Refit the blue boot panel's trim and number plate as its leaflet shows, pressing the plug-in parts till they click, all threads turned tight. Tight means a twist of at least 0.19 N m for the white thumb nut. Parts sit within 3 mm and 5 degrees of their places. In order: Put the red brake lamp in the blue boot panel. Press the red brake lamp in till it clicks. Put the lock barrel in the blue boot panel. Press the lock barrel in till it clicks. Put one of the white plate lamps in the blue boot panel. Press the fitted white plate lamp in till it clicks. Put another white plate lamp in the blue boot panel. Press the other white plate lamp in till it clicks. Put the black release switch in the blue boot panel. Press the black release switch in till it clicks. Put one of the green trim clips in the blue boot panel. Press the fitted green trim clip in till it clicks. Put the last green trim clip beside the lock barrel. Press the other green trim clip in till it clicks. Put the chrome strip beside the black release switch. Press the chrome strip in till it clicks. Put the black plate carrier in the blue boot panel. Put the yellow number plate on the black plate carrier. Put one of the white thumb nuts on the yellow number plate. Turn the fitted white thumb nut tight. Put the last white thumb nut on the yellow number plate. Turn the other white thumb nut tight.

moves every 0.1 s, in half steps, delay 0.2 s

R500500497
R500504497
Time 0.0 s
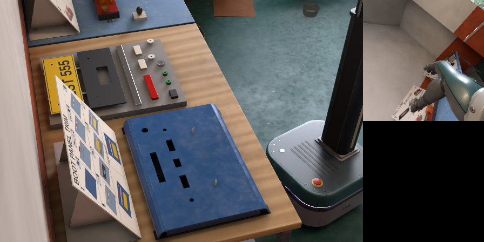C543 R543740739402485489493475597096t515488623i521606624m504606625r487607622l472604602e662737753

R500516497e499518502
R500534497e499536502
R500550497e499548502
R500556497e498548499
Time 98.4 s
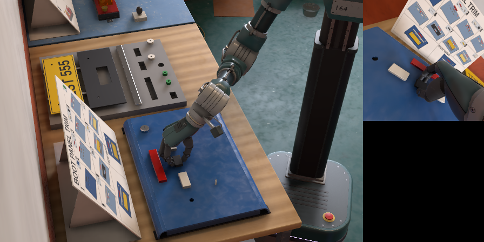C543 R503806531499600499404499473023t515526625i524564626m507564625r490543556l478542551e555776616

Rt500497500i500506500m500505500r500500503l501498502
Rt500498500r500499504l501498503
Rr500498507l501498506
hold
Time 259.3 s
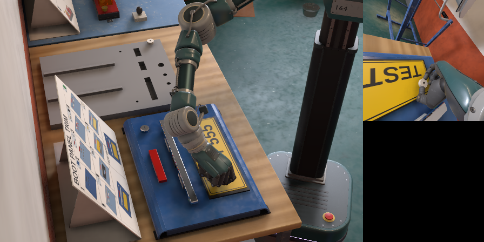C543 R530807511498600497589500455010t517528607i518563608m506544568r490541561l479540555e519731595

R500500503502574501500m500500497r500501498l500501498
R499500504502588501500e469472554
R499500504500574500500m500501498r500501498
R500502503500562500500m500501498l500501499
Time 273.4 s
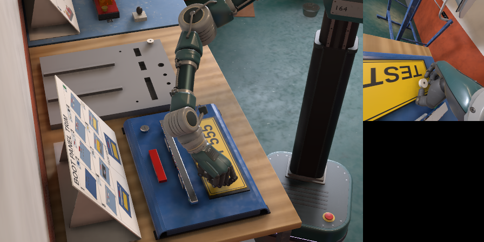C543 R530808511499600497589500455019t517523607i517570607m507543574r490540566l478539559e519733595

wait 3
Rt500505500i500496500
Ri500495500
hold
Rt500501500i500495500
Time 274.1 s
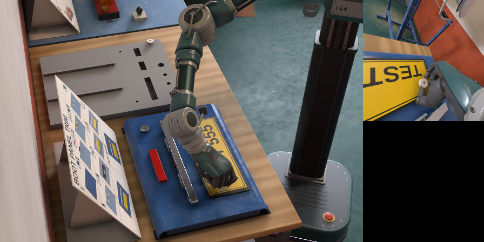C543 R530808511498600497589500455014t517526607i517567608m507543574r490540566l478539559e519733595

Rt500498500i500499500
Rt500501498i500496498m500500499r500500499l501500499
Rt500506497i501494497m500500497r500500497l501500497
Rt501508497i502492496
R502498501500514500500m500500497r500500497l501500497
R502498501502548501500t501508498i502490497m500500497r500500497l501501498
R500498503500580503500m500500497l501501498
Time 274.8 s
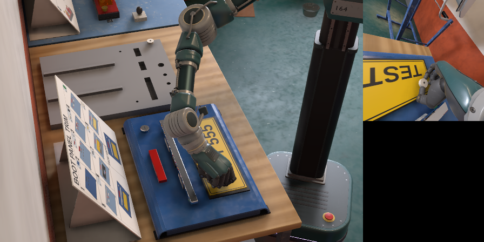C543 R530808511498600497589500455011t517528606i518564607m507543571r490540563l479539557e519733595

R502498504499584502500t501508497m500500497r500500497l500500498
R502500504500572500500i501491496m500500497l500500498
R500500503500564500500m500500497r500501497l500500498
R500500503500562500500
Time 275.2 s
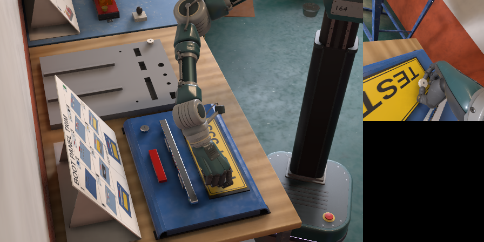C543 R530808511496600499557501418010t516528606i519564608m507543567r490540560l479540554e514729606

R503500502500562500500m500501498r500501498l500501498
R503500502500560500500
R503500502500560500500
R503500502500564500500t502508496m500501499r500501499l500501499
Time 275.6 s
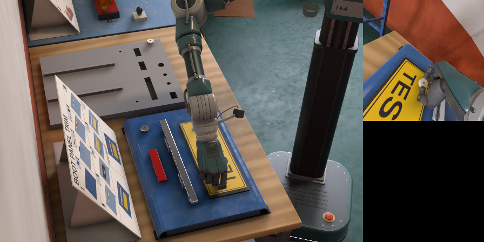C543 R530808511497600500518501402010t516529606i518564608m507544564r490541557l479541552e513727609

R503500502500578500500
R503500502500590500500
R503500502502604501500m500500499r499502499
R503500502502612501500e541550446
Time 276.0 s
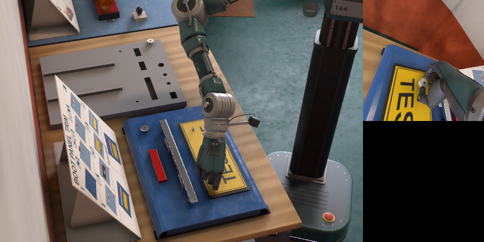C543 R530808511497600501479501402011t516529606i518564608m507545563r490542556l478542551e514731609

R502500501502618501500
R502500501502620501500
R502500501503620500500
R503500502503620500500e573534417
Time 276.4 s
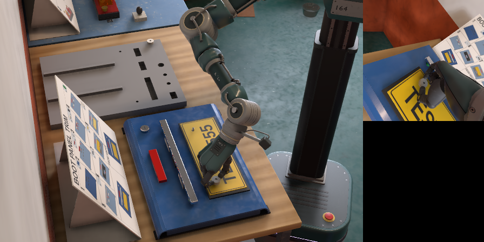C543 R530808512499600503418500443011t516529607i518564608m507545562r490543555l478542550e522741601

R503498502503620500500
R504498501503620500500
R504498501503620500500t504508497
R504500501504618498500e561472416
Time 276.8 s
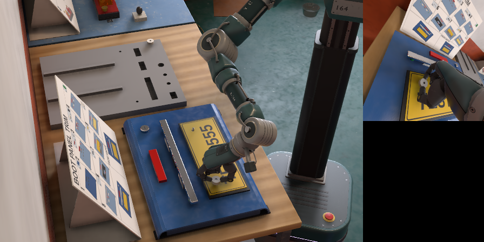C543 R530808512501600502402501521011t516529607i518564608m507545562r490543555l478542550e535749585

R504498501504618498500e545448417
R503498500501618498500
R504498501501586498500
R506498502501542498500
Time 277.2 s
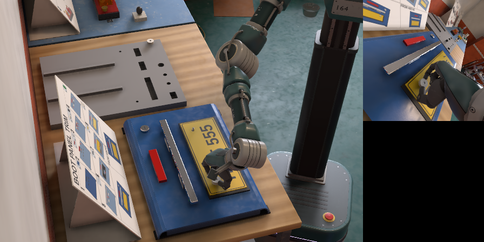C543 R531808511503600501449501586011t516529607i518564608m507545562r490543555l478542550e547746570

hold
hold
hold
hold
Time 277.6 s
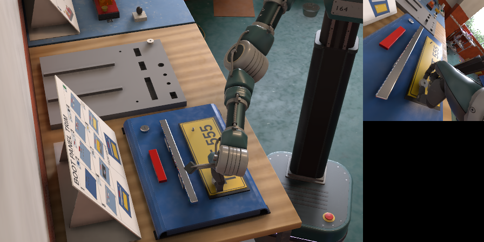C543 R530808511503600500485500599011t518529607i518564608m507545562r490543555l478542550e552741563

hold
R508496503
hold
hold
Rt501507497i501492497
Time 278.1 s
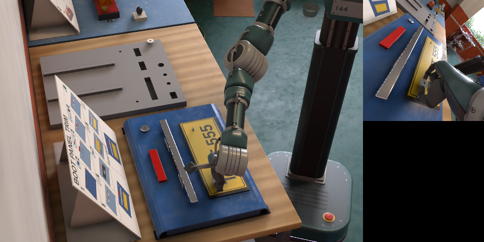C543 R531808511503600500485501599011t518529607i518564608m507545562r490543555l478542550e552741563

R505496504500498500500t500503499i500496499
R505496504500496500500t500499500i500501500
R505498504500490500500
R503498502500456500500t500498500i500502500e479502515
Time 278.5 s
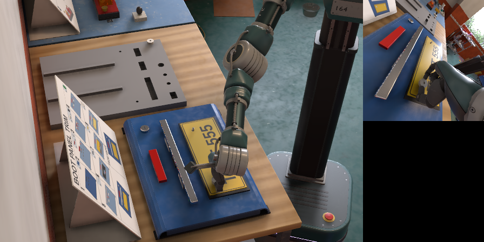C543 R531808511503600500484501599011t519528607i518564608m507545562r490543555l478542550e551742564

R500498503500416500500t499497500i500502500
R499498504499390502500t499496500i500503500
R499500504497384500500i499504499m500499505r500498504l500498504
R499500504500384500500t499498499m500498507l500499503e432496564
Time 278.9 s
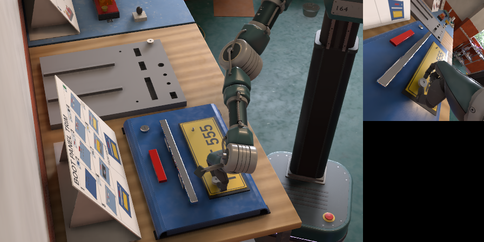C543 R531808511503600502448500585016t518525607i518567608m507545562r490543555l478542550e544744571

R500498503500384500500m500498508r500498507l501498506
R500498500500382500500m500500506r500499504l501499503
R500498500498382499500m500501504e430468573
R500498500497384500500m500501503r500500502l500500502
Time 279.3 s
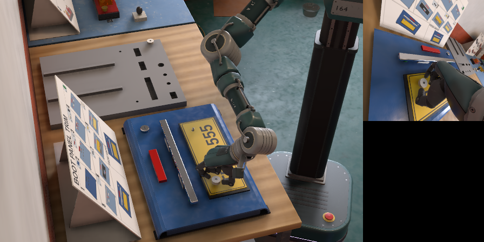C543 R530808512501600503405500531019t518523606i517571607m507543569r490541560l478540554e534743581

R500498500497384500500l500500503
R501498498498382499500r500500502l500500502e446452572
R501498498498384499500r500500502l501500502
R501496498498390499500
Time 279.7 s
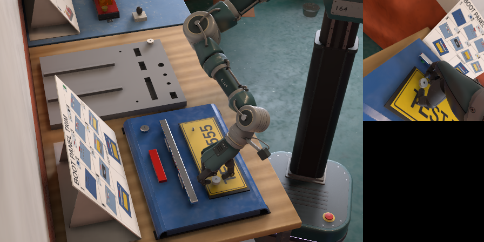C543 R530808512498600504413500451020t517523606i517571607m507544574r490541564l478539558e521737596

R501498498498398499500e472452532
R500496497498412499500
R498496496497432498500
R500496497497444498500
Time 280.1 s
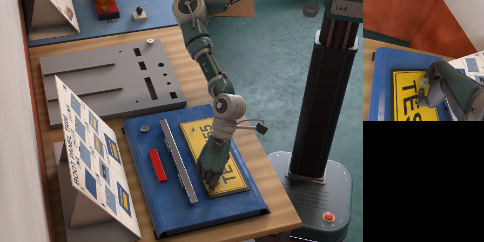C543 R531808512496600503472502404020t517523606i517571607m507544574r490541566l479539560e514727606

R498496499498450499500
R500496497500450500500e500476480
R501498498500450500500
R503496500497448500500
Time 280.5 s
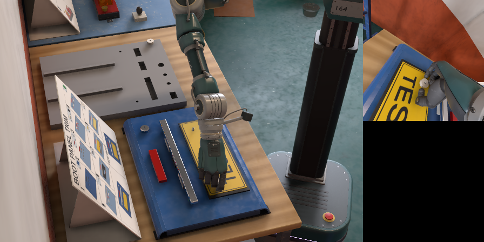C543 R530808512497600501515501401020t517523606i517571607m507544574r490541566l479539560e512721606

R504498501498448499500e510532497
R504498501498448499500e515546496
R504498501500438500500e523556485
R504498501500418500500e534558463
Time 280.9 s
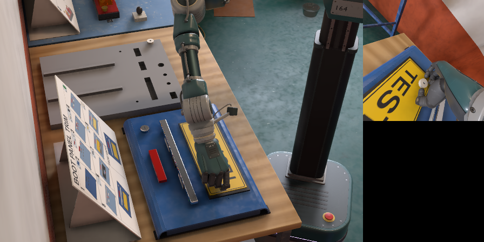C543 R530808511496600499548501412020t517523606i517571607m507544574r490541566l479539560e513722603

R506498502498412499500
R506498502498442499500
hold
hold
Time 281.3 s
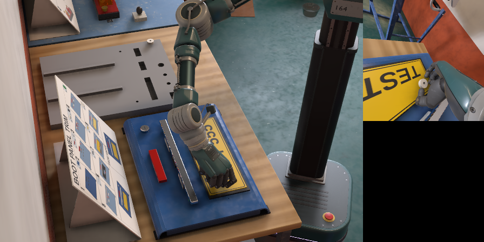C543 R530808511498600497584500446020t517523606i517571607m507544574r490541566l479539560e518732598

hold
hold
hold
hold
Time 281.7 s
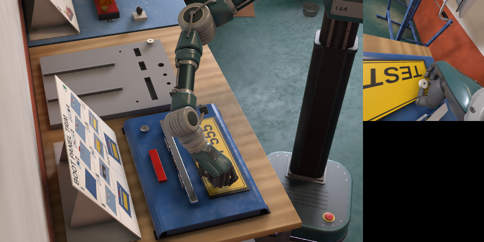C543 R530808511498600497589500455020t517523606i517571607m507544574r490541566l479539560e519732596

R500500500
hold
hold
hold
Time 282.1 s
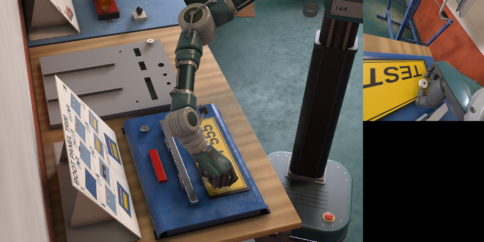C543 R530808511498600497589500455020t517523606i517571607m507544574r490541566l479539560e519732595

Rt500504500i500496500
Rt500505500i500495500
hold
Ri501495500
Rt500497500i501495500
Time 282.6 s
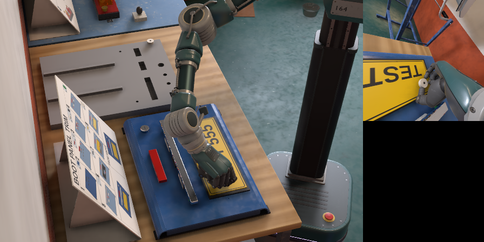C543 R530808511498600497589500455014t517527606i517567608m507544574r490541566l479539560e519732595

Rt500498500i500499500
Rt500502499i500497498m500500499r500500499l500500499
Rt500507498i501494497m500500497r500500497l500500497
R500500503500510500500t500509497i501492496
R500500503500544500500m500500497r500500497l501500497
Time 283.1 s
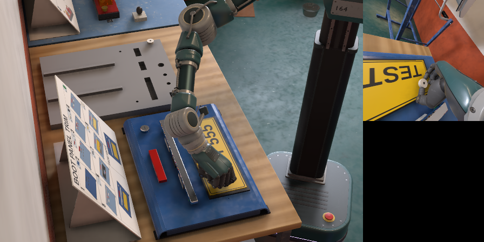C543 R530808511498600497589500455013t517526606i518564607m507544573r490541565l479539559e519732595

R500500503502578501500t501509497i502490496m500500497r500500497l501501498
R502498504502584501500m500500497l501501498
R500500503500572500500m500500497r500500497l500500498
R502500501500564500500m500500497l500500498
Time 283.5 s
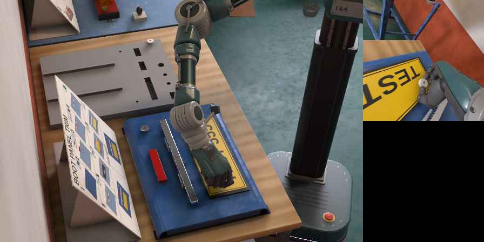C543 R530808511497600499563501422010t516529606i518564607m507544569r490541561l479540555e515730604

R503500502499562502500
R503500502499560502500i501490496m500500497r500501497l500501498
R503500502500560500500
R503500502500560500500
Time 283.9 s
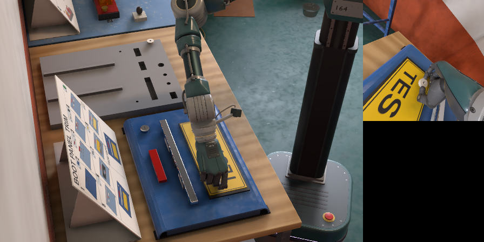C543 R530808511496600500525501403010t516529606i518564608m507544565r490541558l479540553e513726608

R503502502500562500500m500501498r500501499l500501499
R503502502500572500500
R503500502500588500500
R503500502500602500500
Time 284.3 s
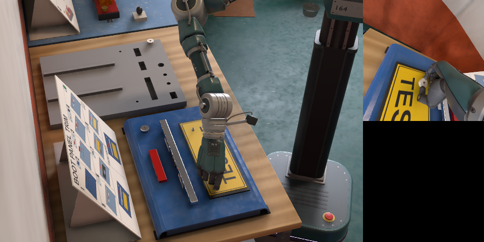C543 R530808511497600501489501401011t516529606i518564608m507545563r490542557l478541551e513729609

R503500502500612500500
R503500502502618501500e550550435
R502500501503620500500
R502500501503620500500
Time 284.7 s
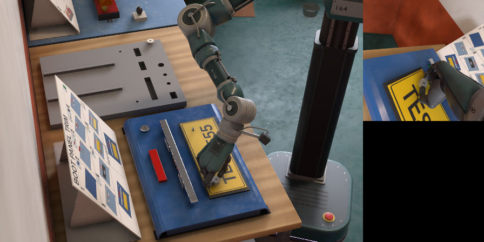C543 R530808512498600502427500432011t517529606i518564608m507545563r490542556l478542551e519738605

R503500502503618500500
R503500502503618500500e575528416
R504500501503620500500
R504500501503620500500
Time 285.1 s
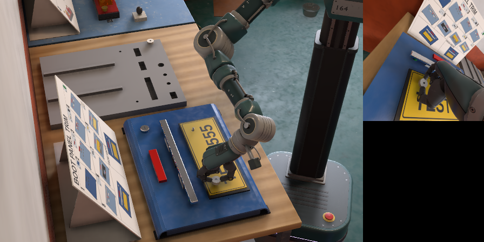C543 R530808512501600502401501517011t516529607i518564608m507545563r490542556l478542551e535749586

R506500502503620500500e564482418
R506500502504618498500e550456417
R506500499504618498500
R506498502501594498500
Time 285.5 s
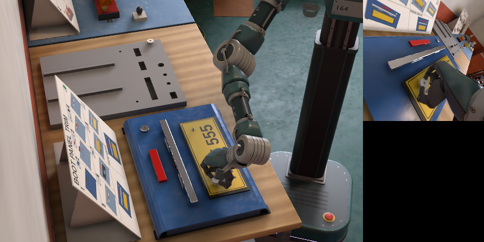C543 R531808511502600501437501578011t516529607i518564608m507545563r490542556l478542551e545749574

R506498502501552498500t504508496i501491496r500501499
hold
hold
hold
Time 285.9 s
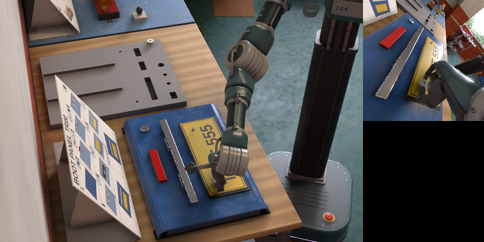C543 R531808511503600500485500599011t517529606i518564608m507545563r490543556l478542551e552742563

R503500502500498500500t501504498i501495498
Rt499500500i500499500
R503498502500496500500t499499500i500501500
R503498502500490500500t500498500i500502500
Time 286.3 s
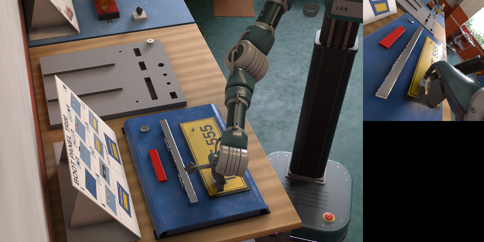C543 R531808511503600500485500599011t517529606i518565608m507545563r490543556l478542551e553741563

R502500504500454500500t500497500i500502500e478514524
R501498506497416500500t500497501i500502500
R501498506497392500500t499496500i499504500m500499504r500498504l501498502
R499498504500386500500t500498500m500499506l501497503
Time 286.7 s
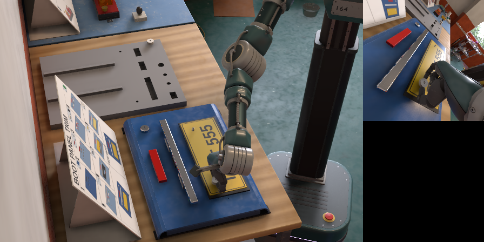C543 R531808511503600501456501590016t517526607i517567608m507545563r490543556l478542551e548744568

R500500503500382500500m500500506r500497504l500498505e434494561
R502500501500382500500m500500506r500499505
R500498500498382499500m500500505l501500503
R500498500497384500500m500499504r500501503l501500502e430470573
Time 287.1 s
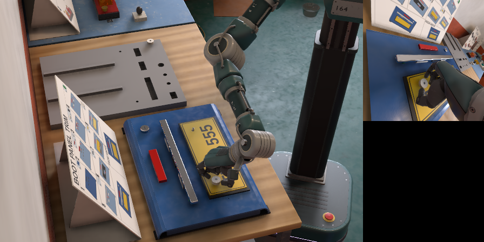C543 R530808512502600503408501540019t517524607i517571608m507544569r490540560l478539555e538746578

R500498500497384500500r500500502
R500498500497384500500r500500502l500500502
R501498498498382499500e446454572
R501498498498384499500
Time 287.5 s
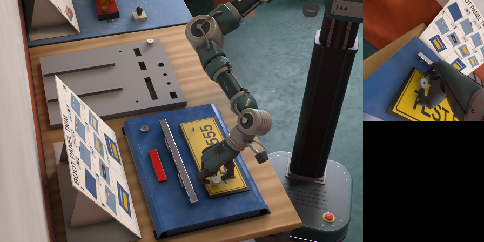C543 R530808512499600504408501461019t517524607i517571608m507543574r490540564l479539558e524740593

R500496497498390499500r500500501
R501496498498396499500e471448531
R500494497498412499500
R498496496497432498500
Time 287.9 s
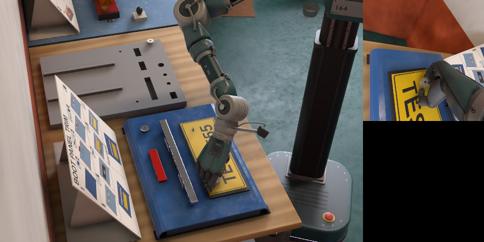C543 R530809512496600503472502404019t517524607i517571608m507543574r490540566l479539559e514728606

R501496496497444498500
R500496497498448499500
R501496498500448500500
R500498500500448500500
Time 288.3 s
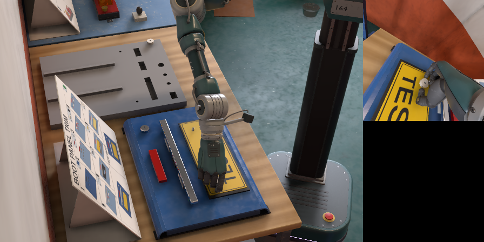C543 R530809511497600501511501401019t517524607i517571608m507543574r490540566l479539559e512723606

R503498500498448499500
R504496501498448499500
R507496500498446499500e515538493
R504498501499432502500e526558482
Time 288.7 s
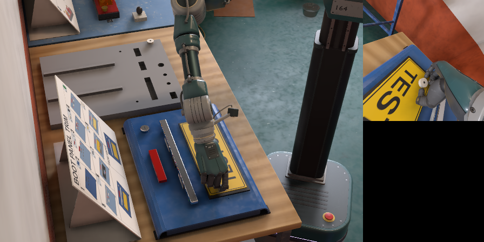C543 R530808511497600499549501413019t517524607i517571608m507543574r490540566l479539559e513723604

R503500502500412500500
R506498502498416499500
R506496499498450499500
hold
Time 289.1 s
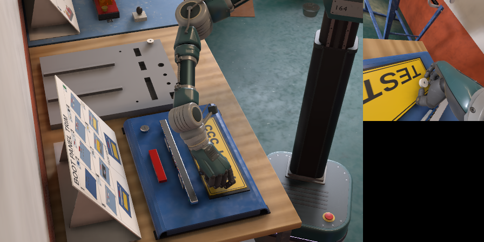C543 R530808511498600497586500449019t517524607i517571608m507543574r490540566l479539559e519732597

hold
hold
hold
hold
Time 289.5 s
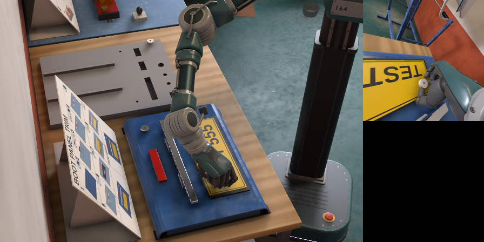C543 R530808511498600497589500455019t517524607i517571608m507543574r490540566l479539559e519732595

Rt501505500i501494500
hold
Ri501494500
Rt500497500i501494500
Rt500501498i501496498
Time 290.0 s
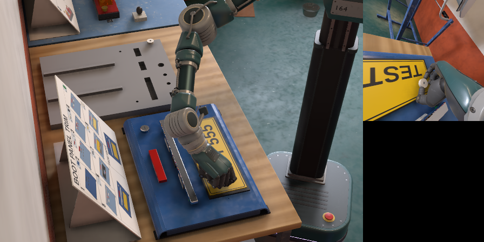C543 R530808511498600497589500455012t518527607i518566608m507543574r490540566l479539559e519732595

Rt500511495i502488493m500500498r500500498l500501498
Rt502522490i504482488m500500497r500500497l501500497
Rt502523489i504479487m500500497l501500497
R502498501500518500500t503524488i505477485m500500497r500500497l501501498
